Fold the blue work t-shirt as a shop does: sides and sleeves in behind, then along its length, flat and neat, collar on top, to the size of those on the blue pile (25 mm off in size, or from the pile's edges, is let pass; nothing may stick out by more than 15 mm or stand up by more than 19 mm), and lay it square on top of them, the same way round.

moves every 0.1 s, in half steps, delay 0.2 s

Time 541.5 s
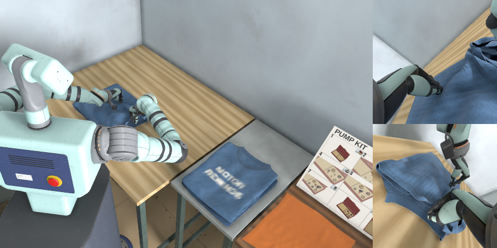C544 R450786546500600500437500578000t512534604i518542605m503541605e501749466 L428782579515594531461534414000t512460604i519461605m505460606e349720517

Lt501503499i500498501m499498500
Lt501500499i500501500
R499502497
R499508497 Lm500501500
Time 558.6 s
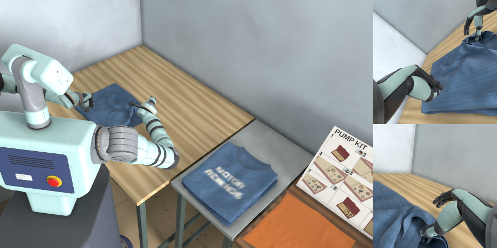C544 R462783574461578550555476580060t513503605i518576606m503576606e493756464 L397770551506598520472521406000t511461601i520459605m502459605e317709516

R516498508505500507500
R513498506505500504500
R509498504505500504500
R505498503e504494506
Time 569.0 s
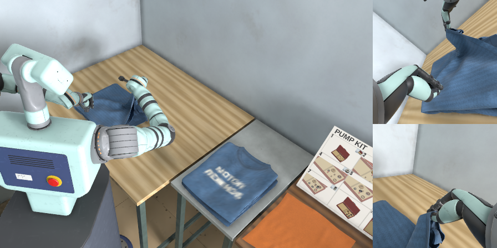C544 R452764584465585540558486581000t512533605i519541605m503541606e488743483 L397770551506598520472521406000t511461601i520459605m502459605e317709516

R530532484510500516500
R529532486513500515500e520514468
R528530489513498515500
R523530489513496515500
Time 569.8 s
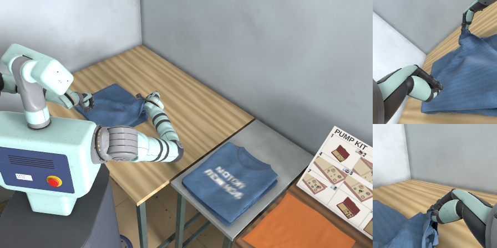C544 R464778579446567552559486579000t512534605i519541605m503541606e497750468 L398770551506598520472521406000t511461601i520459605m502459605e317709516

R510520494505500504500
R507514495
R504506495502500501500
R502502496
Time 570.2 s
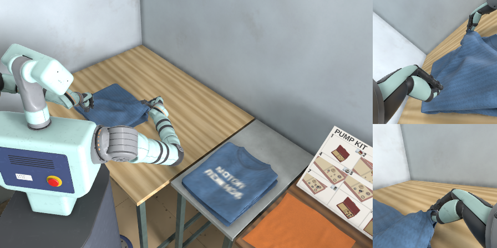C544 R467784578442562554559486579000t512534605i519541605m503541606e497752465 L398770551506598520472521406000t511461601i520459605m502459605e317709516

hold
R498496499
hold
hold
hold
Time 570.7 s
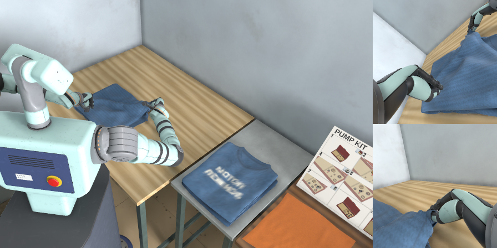C544 R468785578442561554559486579000t512534605i519541605m503541606e497753465 L398770551506598520472521406000t511461601i520459605m502459605e317709516

R500494496
R502490492
R504488487501502503500
R507488481
R509488478501502503500
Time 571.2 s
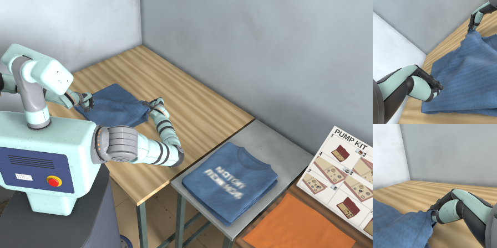C544 R468784577442561554560486579000t512534605i519541605m503541606e497753464 L398770551506598520472521406000t511461601i520459605m502459605e317709516

R508490475501504503500
R509496473504504502500
R507498472504504502500
R504502473503504504500
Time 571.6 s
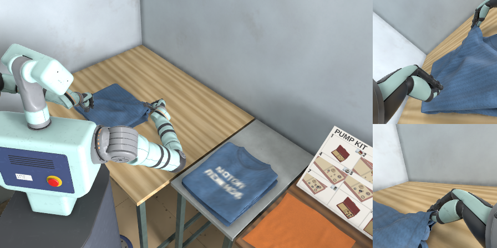C544 R470782572442559556562487577000t512534605i519541605m503541606e499754459 L398770551506598520472521406000t511461601i520459605m502459605e317709516

R504504478
R502504483501502503500
R501502489
hold
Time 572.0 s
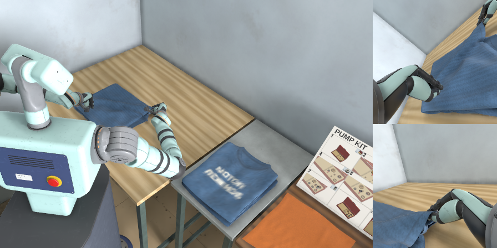C544 R472783567443557558564486576000t512534605i519541605m503541606e499757453 L398770551506598520472521406000t511461601i520459605m502459605e317709516

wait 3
R499496497
hold
R498496499501498498500 L503498495t498508501i501496501m499493501
R496494500499498497500 L506498492498498499500t498521503i501484503m499479504
R495488502497496496500 L513496486498496499500t498529502i500475502m499475502
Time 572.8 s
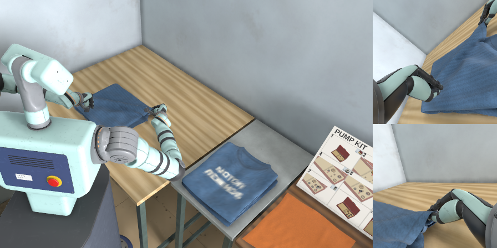C544 R472784567443557559564486576000t512534605i519541605m503541606e499758451 L398770551506598520472521406000t511461601i520458605m502459605e317710517

R494484504496494494500 L518496482500494500500t500524501m500479500
R491482505495492491500 L525498477500492500500i500484499m501488498
R488480505494490490500m501491495e526464528 L529498472498490499500t501506500i498494498m501495498
R488478507491488487500e529456532 L533498469498488499500t502502500
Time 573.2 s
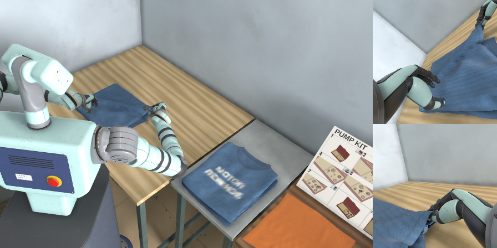C544 R471782568443561555561486578000t512534605i519541605m503541606e501756453 L401769548505598520476520405039t510487603i520436608m501435607e320711517

R487474509490486484500 L536500467497488501500
R487472509490484484500 L537500465497486501500t501499501m501500500
R484472510490484484500 L537500465498486499500t501499501
R484472510493484483500 L537502465500484500500i499500500
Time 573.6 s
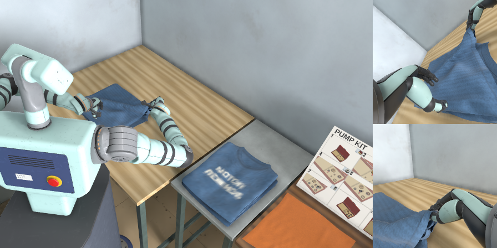C544 R468777570445571544550485585000t512534605i519541605m503541606e507745461 L410770541503598518486518403045t511490604i519432606m503432606e332716518

R484472510493482483500 L536502467500482500500t501499500e563516495
R484472510495482484500 L534504468500482500500
R482474509497482483500 L532508471500482500500
R482474509497482483500 L528512474500482500500
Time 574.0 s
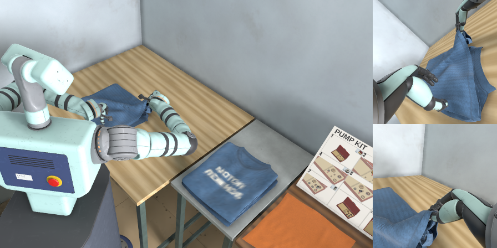C544 R465773572450579535538484591000t512534605i519541605m503541606e510738467 L418771534501598518497518402044t512489604i518432606m503432606e342719517

R483476507496484485500 L523512476500482500500
R486480506498486486500 L520512478500484500500
R486482506497488487500 L518512482500486500500
R488482505498490490500 L514510485500490500500
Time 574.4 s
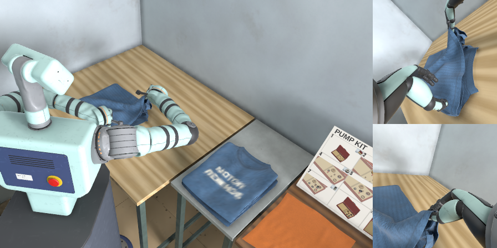C544 R462768574456585527524482595000t512534605i519541605m503541606e510730473 L424774529498599517511517402044t512489604i518432606m503432606e354724514

R490486502499492493500 L508508488501492498500
R493490501498494495500 L504504491501494498500
L503500495500496500500
R496494498 L500498496
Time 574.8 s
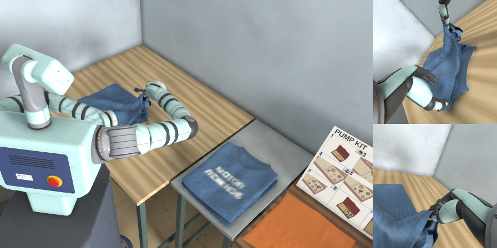C544 R460766575460589523516482597000t512534605i519541605m503541606e509726477 L427777527497599517519517403044t512489604i518432606m503432606e360727511

R496496498500498500500
hold
hold
hold
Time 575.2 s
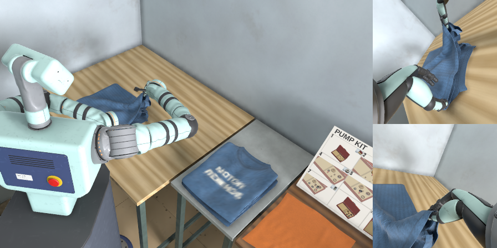C544 R460766575460589522514482597000t512534605i519541605m503541606e509725478 L428778526497599517520517404044t512489604i518432606m503432606e361727511

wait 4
L498500499
L496506498
L496512498
L496518498
L495522497
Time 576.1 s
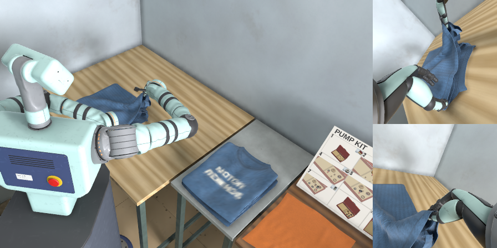C544 R460766575460589522514482597000t512534605i519541605m503541606e509725478 L428779526497599517520517404044t512489604i518432606m503432606e361728510

L495524497
L496522498
L496520498502502501500
L495514497
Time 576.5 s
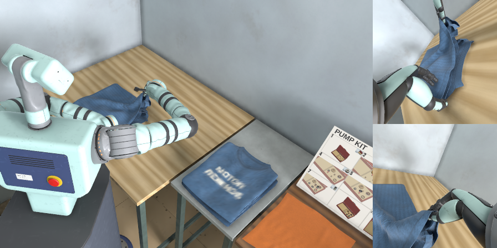C544 R460766575460589522514482597000t512534605i519541605m503541606e509725478 L427785526497599517520517404044t512489604i518432606m503432606e361731509

L496506498
L496502498
hold
hold
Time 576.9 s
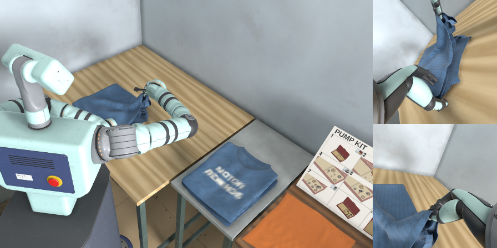C544 R460766575460589522514482597000t512534605i519541605m503541606e509725478 L427788526496598517519518403044t512489604i518432606m503432606e361732508

L497496501t500498500i500503499m500503499
L498496504t501496500m500502499e503490504
L498496504t500498501m500503500
L496496503t500496500i500505500m500505500
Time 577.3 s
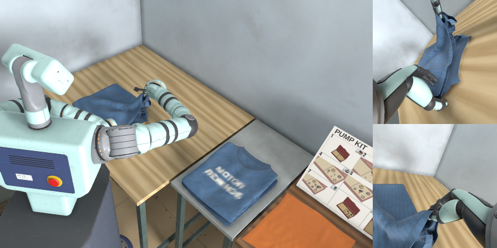C544 R460766575460589522514482597000t512534605i519541605m503541606e509725478 L426788527496598517519518403042t512488604i518434605m503433605e361732509

L496494503t500496500
L496494503t500495500m500505500
L496496503t500496500i500504500m500505500
L497496505t500496500i500504500m500505500
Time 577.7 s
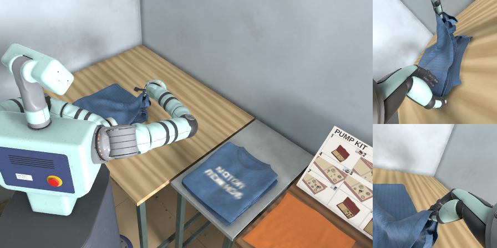C544 R460766575460589522514482597000t512534605i519541605m503541606e509725478 L426788528496598517519518403032t513483604i518439605m503438605e361730509

L497496505t500496500i500504500m500505500
L496496503t500496500i500504500m500505500
L496496503t500496500i500504500m500504500
L496496503t500496500i500504500m500505500
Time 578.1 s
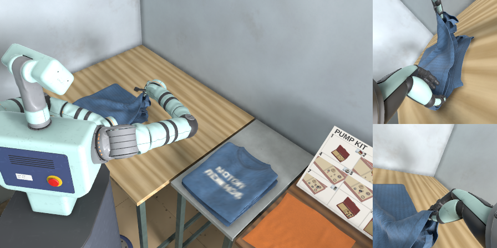C544 R460766575460589522514482597000t512534605i519541605m503541606e509725478 L426787529496598517519518403022t513479604i518444605m503444605e360730510

L496496503t500496500i500504500
L496496503t500496500i500504500m500505500
L496496505t500495500i500504500
L497496505t500495500i500505500m500505500
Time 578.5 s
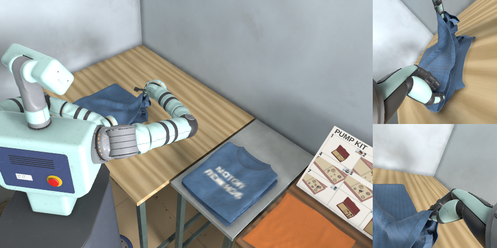C544 R460766575460589522514482597000t512534605i519541605m503541606e509725478 L426787530496598517519518403013t513475605i518448605m503449605e360730510

L498496504t500495500i500505500m500505500
L497496501t500495500i500505500m500505500
Lt500495500i500505500m500505500
L498496499t500495500i500505500m500506500
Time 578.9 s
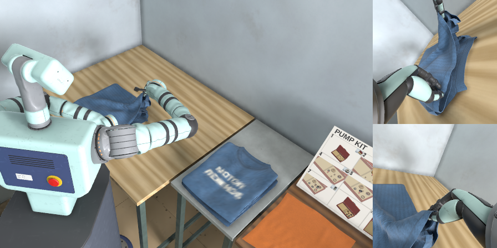C544 R460766575460589522514482597000t512534605i519541605m503541606e509725478 L426787532496598517519518403004t513470605i518453605m503454605e360729510

Lt500495500i500505499m500506500
Lt500494499i500506498
Lt500492499
Lt500491497i500503499m501505497
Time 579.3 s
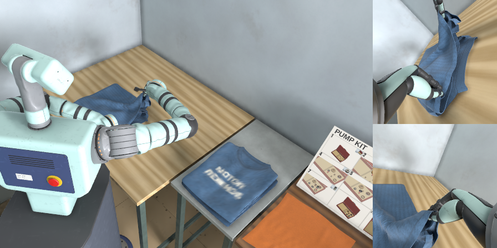C544 R460766575460589522514482597000t512534605i519541605m503541606e509725478 L426787532496598517519518403000t513467606i518459605m503458607e360729510

Lt501484494i499507497m501507496
Lt502477489i498512494m501510494
Lt502476489i498513494m501511494
hold
Lt502478490
